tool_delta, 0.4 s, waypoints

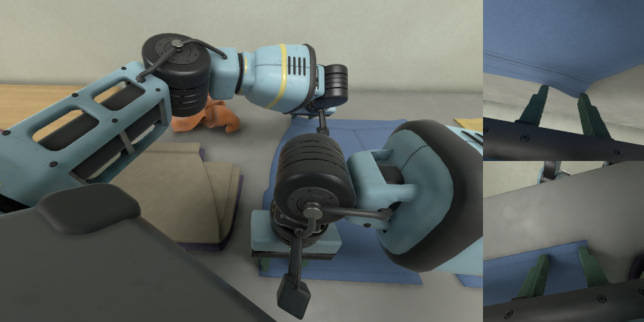R 69 354 75, -1 99 -17, -100 0 4, 45. L 202 347 511, 5 77 64, -100 0 8, 45. Base. Head 32 48. Camera 377, 0 75 66, 100 0 0

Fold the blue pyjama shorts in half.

R498500506 L504500505
